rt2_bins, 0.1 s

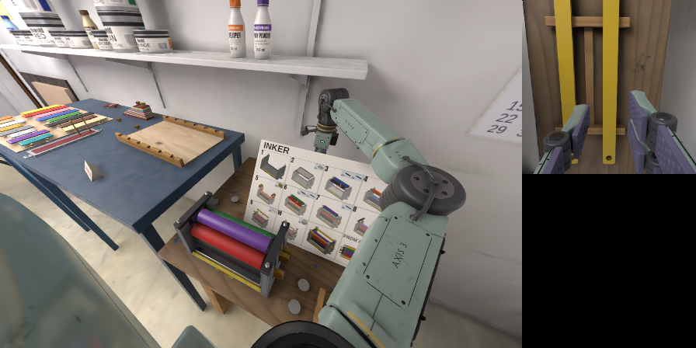R 833 156 940, 0 0 -100, 99 13 0, 34. Base. Head 32 39. Camera 228 46 1355, 65 41 -64, 53 -85 0

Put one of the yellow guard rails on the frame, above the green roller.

0 128 129 121 128 128 128 183 128 128 128 128 128
